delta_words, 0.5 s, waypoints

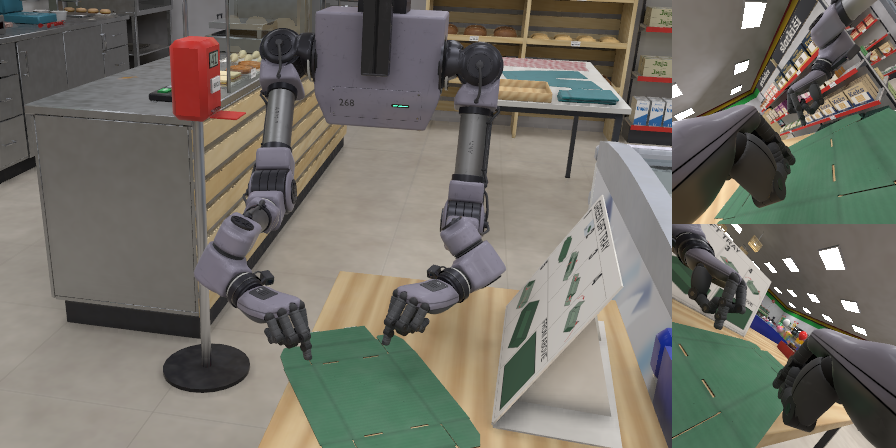R -35 639 1074, 43 81 -40, 59 -59 -55, 0, tips 21 44 81, 20 47 124, 5 44 74, -11 40 66, -27 38 60. L 111 638 1127, -47 81 -36, 65 59 49, 0, tips 21 -44 80, 20 -46 124, 5 -43 74, -11 -40 66, -27 -38 60. Base. Camera 693, 1 35 94, 100 -3 0

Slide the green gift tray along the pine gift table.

R down 8t500500500i500501500m500500501r500500500l500500500 L down 9 tipaway 0t499500500i500499501m500500500r500500500l500500500
